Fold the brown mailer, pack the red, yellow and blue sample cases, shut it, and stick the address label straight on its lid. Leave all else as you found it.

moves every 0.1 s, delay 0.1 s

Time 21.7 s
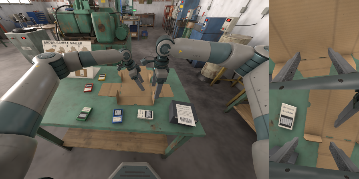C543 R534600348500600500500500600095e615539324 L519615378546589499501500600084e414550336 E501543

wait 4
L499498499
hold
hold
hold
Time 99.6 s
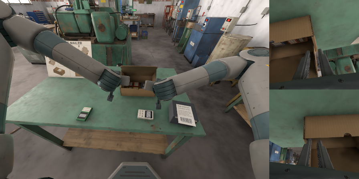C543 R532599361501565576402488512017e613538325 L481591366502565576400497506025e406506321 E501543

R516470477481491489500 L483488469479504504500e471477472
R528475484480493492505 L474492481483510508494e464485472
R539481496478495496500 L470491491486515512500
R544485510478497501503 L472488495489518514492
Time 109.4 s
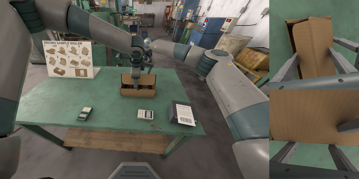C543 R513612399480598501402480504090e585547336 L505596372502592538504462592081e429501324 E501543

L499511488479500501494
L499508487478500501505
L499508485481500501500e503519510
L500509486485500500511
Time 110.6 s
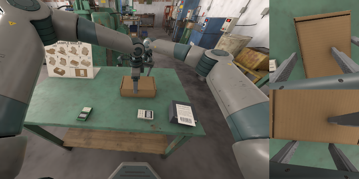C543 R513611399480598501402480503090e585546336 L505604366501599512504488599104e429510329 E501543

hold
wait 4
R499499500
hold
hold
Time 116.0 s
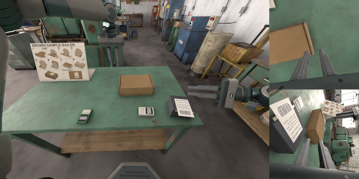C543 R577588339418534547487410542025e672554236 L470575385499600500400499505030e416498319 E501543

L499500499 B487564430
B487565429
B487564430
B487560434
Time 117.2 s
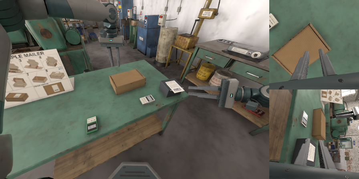C543 R578588339418534547487410542025e670554232 L471576385499600500400499505030e416499321 E501543

hold
hold
R498513500
R499525502
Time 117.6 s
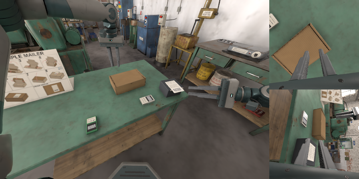C543 R577588339418534547487410542025e670554232 L471576385499600500400499505030e416499320 E501543

R499526502
hold
hold
hold
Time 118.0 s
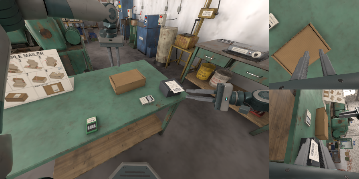C543 R577595340418533547487410542025e670555233 L471576385499600500400499505030e416499320 E501543

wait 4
R500499499
hold
hold
hold
R496505511505500501500
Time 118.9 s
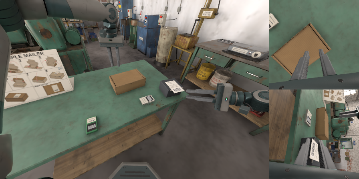C543 R578595340418534547487410542025e670555234 L471576385499600500400499505030e416499320 E501543

R492511522509500502500
R491513526510500503500
R492511523508501502500
R493508518506501501500
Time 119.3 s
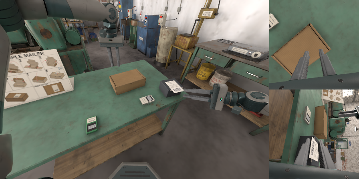C543 R576599346417528549489407534025e669559241 L471576385499600500400499505030e416499320 E501543

R494506516505501501497e497516517 Le502502502
R494505517
R494505518502500501500
R495504515
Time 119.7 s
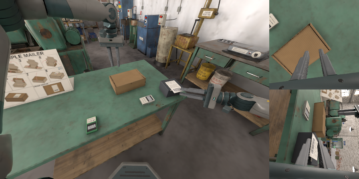C543 R574601352417524551491405530022e669563246 L471576385499600500400499505030e416499320 E501543

R496501508
hold
hold
hold
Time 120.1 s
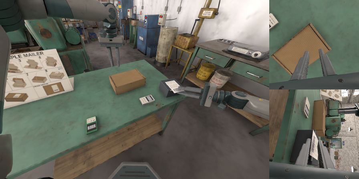C543 R573602355417524551491405529022e668565248 L471576385499600500400499505030e416498320 E501543

R499499499500500500486
hold
hold
hold
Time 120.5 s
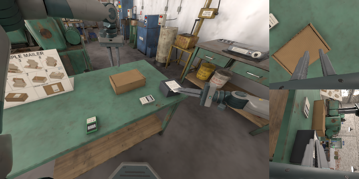C543 R573602355417524551491405529005e668565248 L471576385499600500400499505030e416499320 E501543

R499498499500500500494
R500491497
R501486493
R503475486
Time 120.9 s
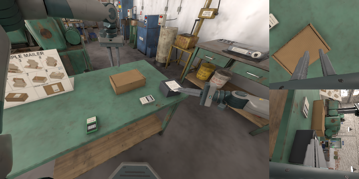C543 R573601355417523551491405529000e668564247 L471576385499600500400499505030e416499320 E501543

R506467480
R506463475
R507464474
R504473480
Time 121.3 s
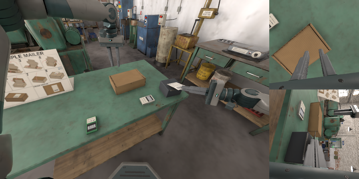C543 R575591349417524551491405530000e670557239 L471575385499600500400499505030e416499320 E501543

R502484488
hold
hold
hold
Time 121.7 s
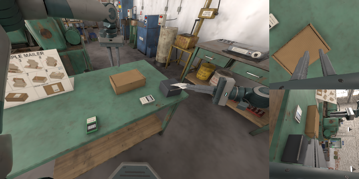C543 R576586345417524551491405530000e670555236 L471576385499600500400499505030e416499320 E501543

hold
R479499509500499500500 L507504507500493500500
R460499520500497500500 L515509516500485500500e522514514
R444499529500496500500 L522514524500479500500e529523520
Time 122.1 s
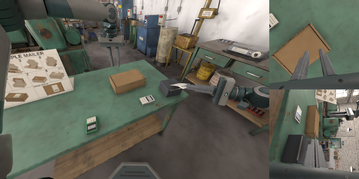C543 R573586346417524551491405530000e670558241 L472576386499600500400499501030e419500322 E501543

R440500533500496500500 L524516527500477500500
R438499532501496500500 L524515526501477499500
R437498530501496500500e479511571 L524513525501477499500
R437498530501497500500e476505570 L524513524501477499500
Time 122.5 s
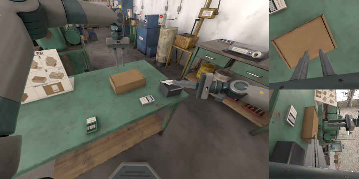C543 R554586356414523546490405529000e665566262 L480581394500600499403499476030e429507328 E501543

R437499530500497499500e471499571 L523513524501478500500
R437500531500497499500e468495569 L516510517501484500500e528521511
R437500531500496499500e464494568 L509506509
R438500531500496500500e461492565
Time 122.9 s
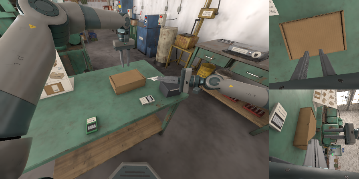C543 R534587367413523543488405529000e655566285 L487585402500600500411500455030e439513331 E501543

R438499530500496500500e456492563
R438500531500497500500e454494559
R438500531500497499500
R438501531500497499500
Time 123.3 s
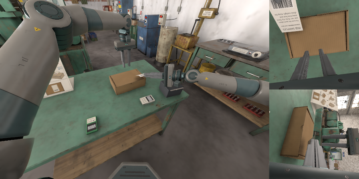C543 R514587377411523538487405528000e641563304 L487586402500600500411500454030e439513331 E501543

R441500529500497500500
R457499521501498500500
hold
hold
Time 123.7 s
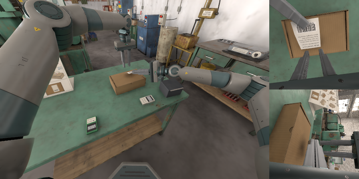C543 R498587385409524535486405528000e629564314 L487586402500600500411500454030e439513331 E501543

R499499499500500500500
hold
hold
hold
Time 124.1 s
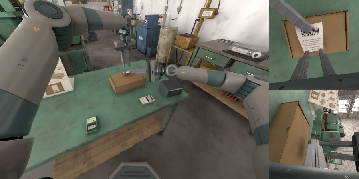C543 R496587386409523535486405527000e628565316 L487586402500600500411500454030e439513331 E501543

hold
R499499499
L500498499
hold
L500499499
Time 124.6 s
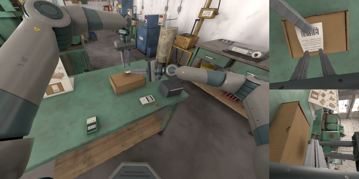C543 R496587386409524535486405527000e628565316 L488586402500600500411500454030e439513331 E501543

hold
hold
R499506498
R500514497 L499501498
R501519496 L500512498
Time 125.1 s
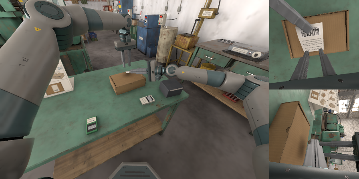C543 R496588386409524535486405527000e628566316 L488586402500600500411500454030e439513331 E501543

R502519494 L500526498
R502516493 L500537497
R502515493 L500538497e499519507
R501513493 L500528497
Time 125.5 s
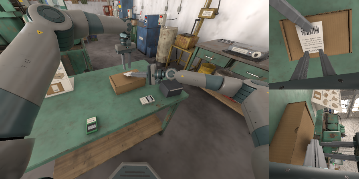C543 R497594385409524535486405527000e628570315 L488592402500600500411500454030e438516332 E501543

R501511494 L500515498
R501507495 L500508498
R500503497 L499508498
L499510499
